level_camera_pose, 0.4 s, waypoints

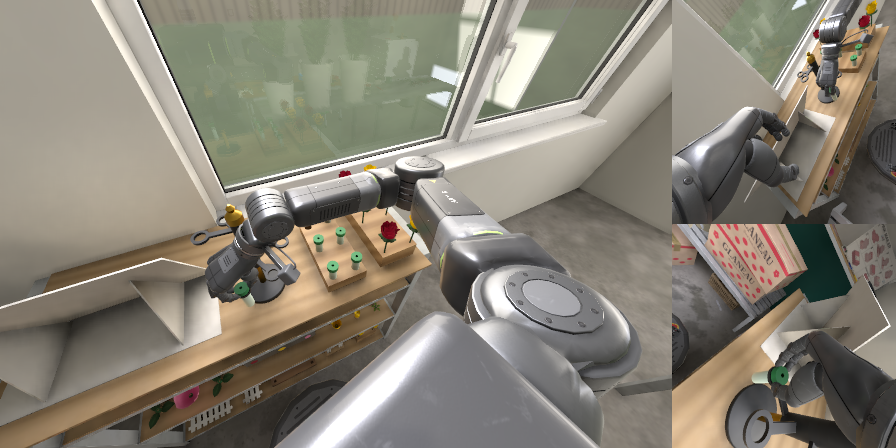R -212 461 237, -12 97 19, -82 1 -58, 22, tips 15 25 124, 24 61 126, 6 63 125, -10 43 56, -22 42 51. L -428 186 10, 0 100 0, -17 0 -99, 46, tips 15 -16 124, 24 -77 125, 6 -78 125, -10 -40 66, -21 -39 59. Base. Head -35 47. Camera 589, 0 73 69, 100 0 0
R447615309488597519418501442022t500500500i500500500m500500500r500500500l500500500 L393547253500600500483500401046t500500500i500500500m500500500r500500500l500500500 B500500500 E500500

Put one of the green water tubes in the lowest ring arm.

R447616309488597519418502442024t500499500i500502500m500502500r499499501 L393547253500600500483500401047r500500499
